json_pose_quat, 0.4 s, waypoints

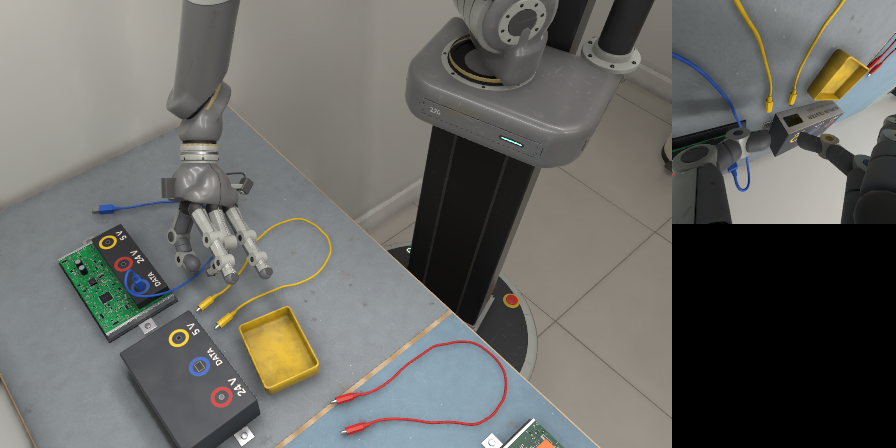R 509 -250 923, 60 39 -70, 3 86 51, 31, tips 0 -28 158, 30 125 157, 0 26 160, -30 125 157. Camera 848 218 1701, -54 -34 -77, -54 84 1
{"arm": {"position": [0.509, -0.250, 0.923], "rotation": [0.300, 0.100, 0.916, 0.248], "gripper": 0.031, "thumb": [0.000, -0.028, 0.158], "index": [0.030, 0.125, 0.157], "middle": [0.000, 0.026, 0.160], "ring": [-0.030, 0.125, 0.157]}}

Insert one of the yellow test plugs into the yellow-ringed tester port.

{"arm": {"position": [0.516, -0.240, 0.894], "rotation": [0.309, -0.101, 0.938, 0.123], "gripper": 0.032, "index": [0.030, 0.124, 0.157], "middle": [0.000, 0.027, 0.160]}}
